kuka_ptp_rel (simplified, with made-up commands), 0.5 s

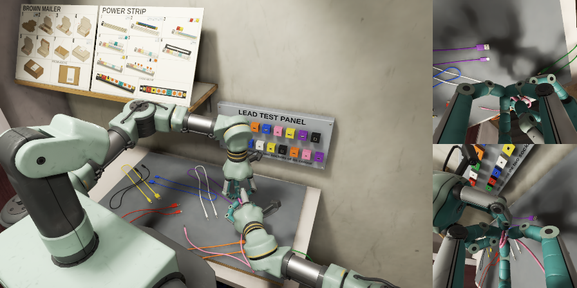R joints 66 42 -98 128 -8 -52 -77, 503 -6 128, 70 69 -19, -13 -14 -98, 15, tips 0 -17 132, 13 7 132, -14 8 132. L joints 99 13 -102 83 -104 95 -38, 517 9 121, -7 -6 -100, 21 -98 4, 1, tips 0 8 132, 7 -4 132, -8 -4 132. Torso joints 324. Base. Camera -73 -357 799, 66 50 -56, 57 -82 -6

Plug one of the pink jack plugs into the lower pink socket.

R: PTP_REL {A1 0.08, A2 0.38, A3 -0.03, A4 0.67, A5 0.23, A6 -0.30, A7 -0.08}
R: GRIP(19.3)
R: SET_index({index_x -1.3, index_y -1.5, index_z 0.4})
L: GRIP(0.0)
